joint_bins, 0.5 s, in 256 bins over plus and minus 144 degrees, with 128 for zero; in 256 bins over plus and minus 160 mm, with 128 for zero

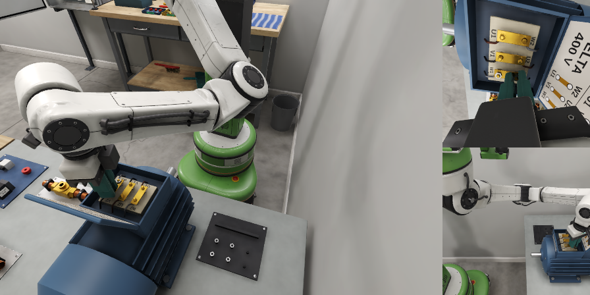R joints -62 58 75 103 -60 -109 -147, 767 77 260, 0 0 -100, 90 44 0, 9. Torso joints 562. Base. Camera 928 402 664, -64 -27 -71, -39 92 0

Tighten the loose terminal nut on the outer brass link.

127 136 136 127 121 136 153 0 128 128 128 128
